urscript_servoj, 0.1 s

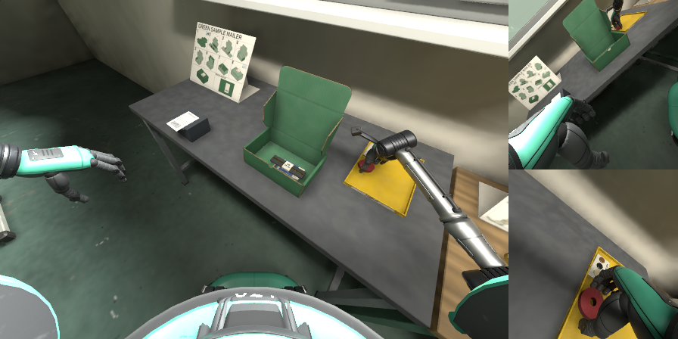R joints 19 43 -12 94 14 -75 56, 532 -428 798, 0 0 -100, 74 -67 0, 58, tips 15 10 125, 21 83 125, 4 84 126, -12 83 121, -27 84 111. L joints -37 56 52 128 93 -76 -34, 335 364 956, -1 0 -100, -71 71 1, 66, tips 15 -6 124, 21 -88 125, 4 -88 125, -13 -89 121, -27 -91 109. Torso joints 261. Base. Head 0 47. Camera 124 0 1306, 60 0 -80, 0 -100 0
servoj([0.3322, 0.7447, -0.2122, 1.6340, 0.2477, -1.3105, 0.9748]) # right
rq_move(101) # right
set_thumb([0.015, 0.010, 0.125]) # right
set_index([0.021, 0.083, 0.125]) # right
set_middle([0.004, 0.084, 0.126]) # right
set_ring([-0.012, 0.083, 0.121]) # right
set_little([-0.027, 0.084, 0.111]) # right
servoj([-0.6536, 0.9857, 0.9083, 2.2381, 1.6293, -1.3300, -0.5887]) # left
rq_move(78) # left
set_thumb([0.015, -0.006, 0.124]) # left
set_index([0.021, -0.088, 0.125]) # left
set_middle([0.004, -0.088, 0.125]) # left
set_ring([-0.013, -0.089, 0.121]) # left
set_little([-0.027, -0.091, 0.109]) # left
set_torso([0.261])
set_base([0.000, 0.000, 0.0000])
set_head([0.0000, 0.8189])

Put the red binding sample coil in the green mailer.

servoj([0.3327, 0.7441, -0.2122, 1.6316, 0.2508, -1.3107, 0.9734]) # right
rq_move(127) # right
set_thumb([0.015, 0.015, 0.125]) # right
set_index([0.021, 0.081, 0.125]) # right
set_middle([0.004, 0.083, 0.126]) # right
set_ring([-0.012, 0.078, 0.121]) # right
set_little([-0.027, 0.080, 0.110]) # right
set_base([0.000, 0.000, 0.0002])
set_head([-0.0004, 0.8176])
